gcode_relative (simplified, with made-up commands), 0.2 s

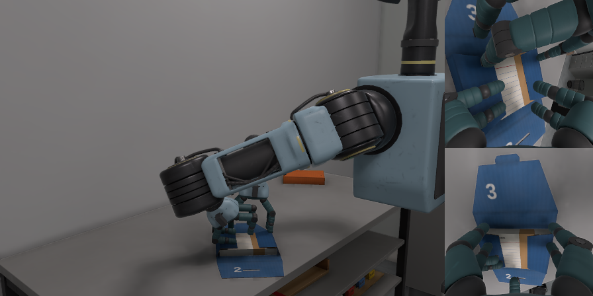R 480 -9 42, 1 14 -99, -72 -68 -11, 92, tips 19 -54 131, 19 54 131, -19 55 131, -19 -54 131. L 444 54 40, -22 -60 -77, -72 -43 55, 36, tips 19 26 110, 19 -26 111, -19 -27 111, -19 26 111. Base. Camera -268 865 496, 68 -70 -20, -72 -70 -1

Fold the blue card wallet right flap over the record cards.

T1 G91 G1 X-1.3 Y-1.3 Z0.3 A0.1 B0.1 C1.1 S92.1
T2 G91 G1 X0.0 Y0.2 Z-1.7 A0.0 B0.0 C0.0 S36.6
